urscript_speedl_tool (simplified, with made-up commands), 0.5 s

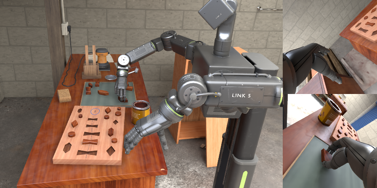R -71 691 1349, 0 100 0, -5 0 -100, 29, tips 13 16 105, 20 58 106, 5 58 106, -8 34 56, -18 33 50. L 33 448 595, 0 100 0, 100 0 1, 81, tips 13 10 103, 18 -89 104, 3 -90 105, -11 -90 102, -24 -88 86. Base. Camera 720, 2 44 90, 100 -4 0

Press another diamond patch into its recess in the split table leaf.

right: speedl(in_tool([-0.001, 0.007, -0.043, 0.00, -0.01, 0.02]), a=5)
right: rq_move(215)
right: set_thumb([0.002, 0.023, -0.005])
right: set_index([-0.002, -0.004, -0.002])
right: set_middle([0.000, -0.006, -0.003])
right: set_ring([0.000, 0.000, -0.007])
right: set_little([0.001, 0.000, -0.008])
left: speedl(in_tool([0.000, 0.000, 0.000, 0.00, 0.00, 0.00]), a=5)
left: rq_move(0)
left: set_thumb([0.000, 0.000, 0.000])
left: set_index([0.000, 0.000, 0.000])
left: set_middle([0.000, 0.000, 0.000])
left: set_ring([0.000, 0.000, 0.000])
left: set_little([0.000, 0.000, 0.000])
set_base([0.000, 0.000, 0.000])
